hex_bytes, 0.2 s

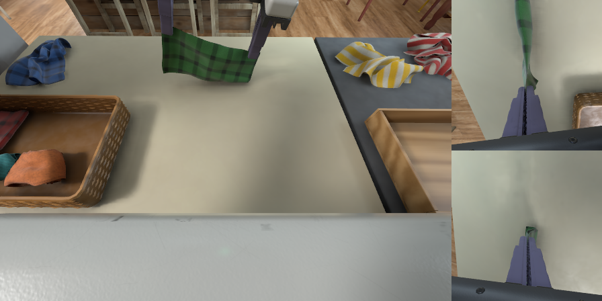R 70 266 441, -14 96 25, -1 25 -97, 2. L -132 210 445, -23 96 14, 0 14 -99, 2. Base. Head 0 60. Camera 1145, 0 87 50, 100 0 0

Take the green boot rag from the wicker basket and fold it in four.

7FE8C98908DD78D7CCFFF823856805802756800FFF800800800800800
